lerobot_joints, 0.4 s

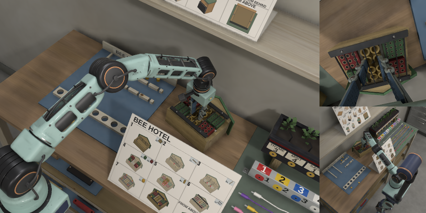R joints 7 65 -35 53 38 63 -25, 688 -254 124, 15 -2 -99, 23 97 1, 31. Torso joints 448. Base. Camera -168 -488 1201, 57 27 -78, 53 -84 9
{"j1.pos": 6.9, "j2.pos": 64.7, "j3.pos": -35.5, "j4.pos": 53.4, "j5.pos": 38.3, "j6.pos": 62.8, "j7.pos": -24.8, "grip.pos": 22, "t1.pos": 447.7, "forward.pos": 0.0, "left.pos": 0.0, "turn_left.pos": 0.0}

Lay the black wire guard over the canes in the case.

{"j1.pos": 7.0, "j2.pos": 65.3, "j3.pos": -35.1, "j4.pos": 53.7, "j5.pos": 38.4, "j6.pos": 61.7, "j7.pos": -25.0, "grip.pos": 15, "t1.pos": 447.8, "forward.pos": 0.0, "left.pos": -0.2, "turn_left.pos": 0.0}
